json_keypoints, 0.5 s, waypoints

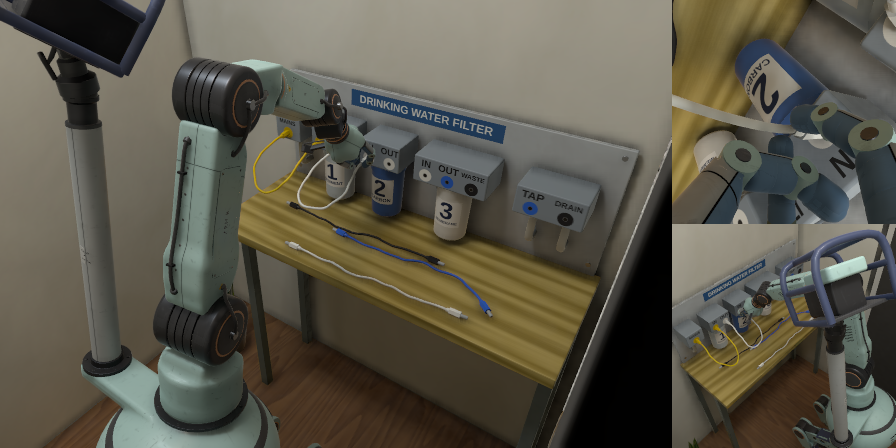R 550 60 195, 60 0 -80, 80 1 60, 22, tips 0 28 100, 12 6 147, -13 5 146. Base. Camera -407 -548 821, 66 47 -58, 57 -82 -1
{"arm": {"points": [477.4, 60.0, 291.1, 533.0, 60.0, 182.8, 566.2, 60.4, 207.9], "thumb": [0.0, 28.1, 100.3], "index": [12.4, 6.4, 147.0], "middle": [-13.4, 5.1, 146.2]}, "base": [0.0, 0.0, 0.000]}

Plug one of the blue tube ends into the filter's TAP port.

{"arm": {"points": [477.0, 60.1, 291.6, 527.2, 60.0, 179.2, 571.4, 60.5, 212.5], "thumb": [0.0, 28.1, 102.1], "index": [21.4, 12.3, 147.2], "middle": [-21.7, 12.5, 147.4]}, "base": [-0.1, 0.0, 0.000]}
